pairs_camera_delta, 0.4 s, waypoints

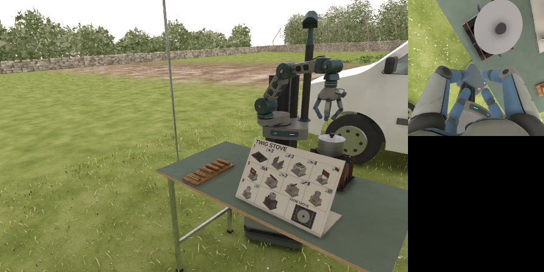R 659 -105 1419, 4 94 33, -87 -13 48, 42, tips 0 -31 157, 31 0 158, 0 31 157, -31 0 158. Base. Camera 1479, -5 -95 -32

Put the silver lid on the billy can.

done
